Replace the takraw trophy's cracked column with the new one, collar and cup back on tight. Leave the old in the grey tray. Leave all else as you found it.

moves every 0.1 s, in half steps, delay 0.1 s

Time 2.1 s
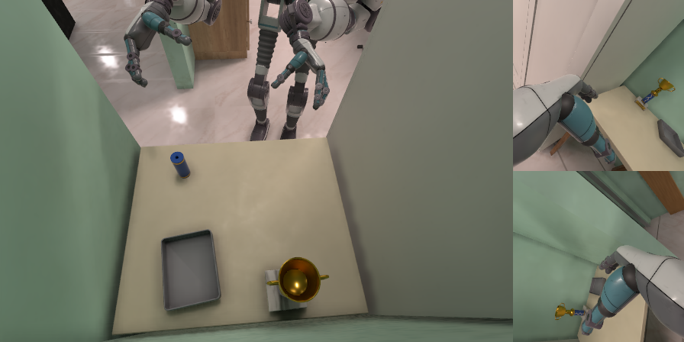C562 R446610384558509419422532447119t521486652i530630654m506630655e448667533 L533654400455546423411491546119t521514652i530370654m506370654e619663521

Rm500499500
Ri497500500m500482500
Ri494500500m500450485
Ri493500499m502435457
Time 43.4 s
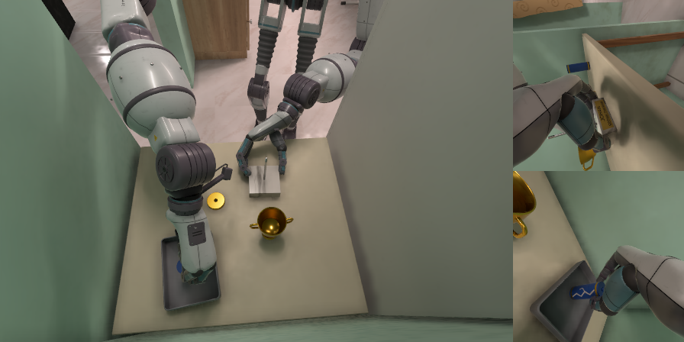C562 R466659273460590479542498409019t522530653i523584654m509555579e429582407 L508673343504548412600500505081t521492653i529389655m505394654e609670468

R500472500t500489500i499512500m500499508
R502444501t500489500i499512500m500498509
R518428516t500489500i500511500m500500508
R536432538501502498500t500491500i500509500m500501506e466462511
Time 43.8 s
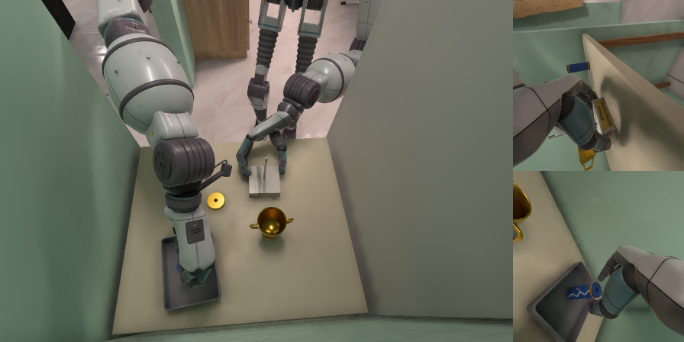C562 R466653273460589479542497409035t522520653i522596654m509554586e427579407 L508673343504548412600500505081t521492653i529389655m505394654e609670468

R545458567501504498500e457474519
R544484588502506500500e451490527
R527504602502508500500e443502537
R508504609503508497500m500500501e435504545
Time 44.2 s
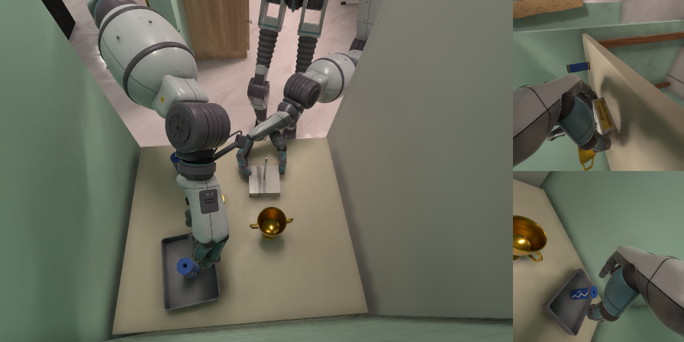C562 R474643285461590480540497408048t522511653i522604654m509555592e418574411 L508673343504548412600500505081t521492653i529388655m505394654e609669468

R490502610503508497500e431502554
R482504612503508497500e431502556
R475504609503508497500t500500501e432502560
R469508609503508497500e435502561
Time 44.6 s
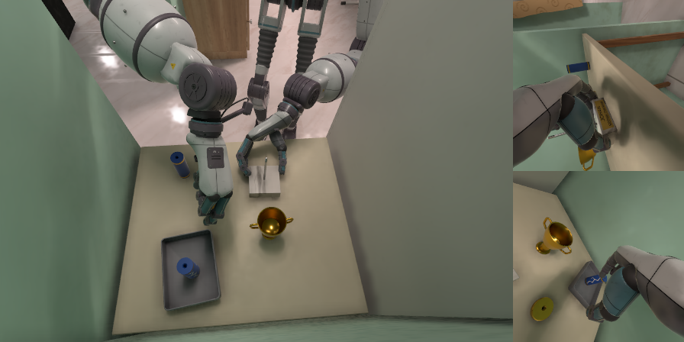C562 R474643308461591482535496406049t522511653i522604654m509555593e404575422 L508673343504548412600500505081t521492653i529389655m505394654e609669468

R457512603504508499500e436502567
R446518598504508499500e437504571
R437520586504508499500e440502574
R429524571502506500500e446502573
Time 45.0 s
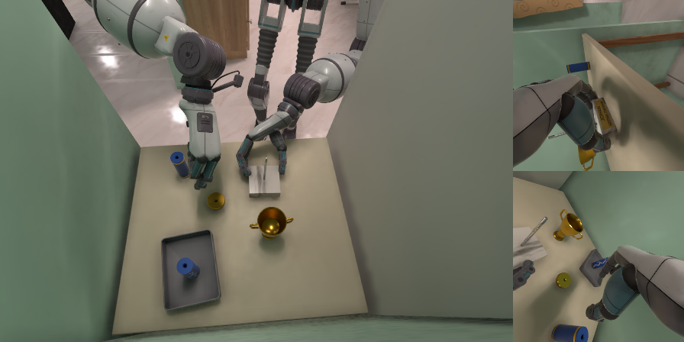C562 R465645330462591485530497405049t522511654i522604654m509555593e390576436 L508673343504548412600500505081t521492653i529388655m505394654e609670468

R434522549502504500500e458500562
R447524534e470502546
R470512513502502500500e485498524
hold
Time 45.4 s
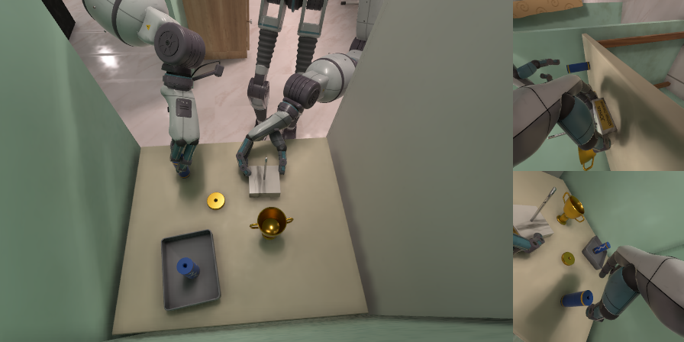C562 R452649342462591486527497404049t522511654i522604654m509555593e381576449 L508673343504548412600500505081t521492653i529389655m505394654e609670468

hold
hold
R499512502t500501500i500497501
R499524504t500504500i500494501
